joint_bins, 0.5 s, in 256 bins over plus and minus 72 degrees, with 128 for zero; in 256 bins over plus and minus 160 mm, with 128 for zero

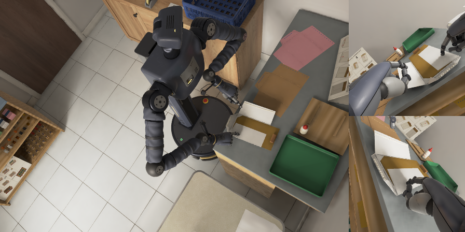R joints 37 57 -94 118 -12 -32 68, 368 -123 798, 14 13 -98, 73 65 19, 0, tips 33 78 94, 29 110 121, 6 40 64, -10 38 59, -22 38 55. L joints 18 38 -93 136 -40 -94 85, 294 79 877, 32 -2 -95, -95 6 -32, 0, tips 32 -78 95, 29 -110 122, 6 -40 64, -10 -37 59, -22 -37 55. Torso joints 771. Base. Camera 717 -478 2454, -40 18 -90, 81 53 -25

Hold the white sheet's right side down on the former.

128 128 128 128 128 128 128 0 128 128 128 128 127 128 128 128 128 128 128 128 128 128 128 129 124 128 130 127 123 124 0 128 128 128 128 128 128 128 128 128 128 128 128 128 128 128 128 128 128 128
